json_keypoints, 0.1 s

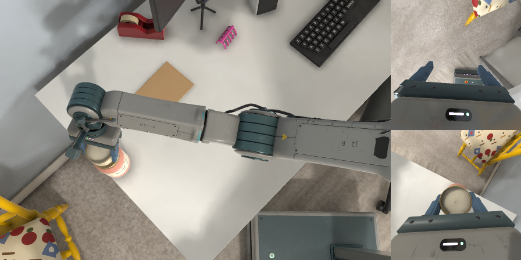R 735 -334 194, 8 32 -94, 97 -23 0, 65. L 724 240 104, 0 0 -100, 0 -100 0, 110. Camera 490 -158 1147, 1 -24 -97, -100 -1 0
{"right": {"points": [725.3, -373.2, 307.4, 693.6, -324.5, 194.1, 776.3, -344.4, 194.4]}, "left": {"points": [724.7, 239.7, 223.7, 724.5, 174.9, 103.6, 724.4, 304.9, 103.8]}}

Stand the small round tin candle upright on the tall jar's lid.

{"right": {"points": [725.4, -371.5, 302.5, 701.2, -324.6, 189.2, 768.9, -340.9, 189.4]}, "left": {"points": [724.8, 239.5, 223.8, 724.7, 174.7, 103.7, 724.6, 304.7, 103.9]}}
